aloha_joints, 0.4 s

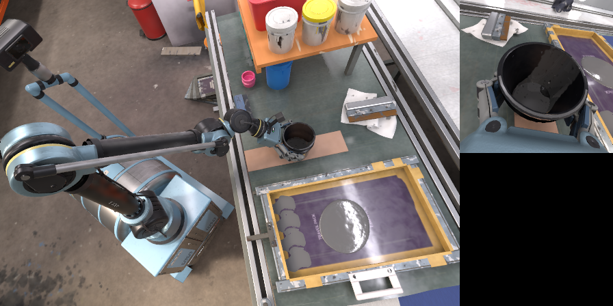R joints -71 4 134 -45 53 59, 593 523 60, 73 37 -58, 45 -89 0, 97. Camera 723 134 893, -35 25 -90, 80 58 -15
[-1.232, 0.073, 2.336, -0.790, 0.933, 1.030, 0.81]

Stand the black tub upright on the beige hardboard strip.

[-1.234, 0.072, 2.336, -0.792, 0.934, 1.032, 0.96]
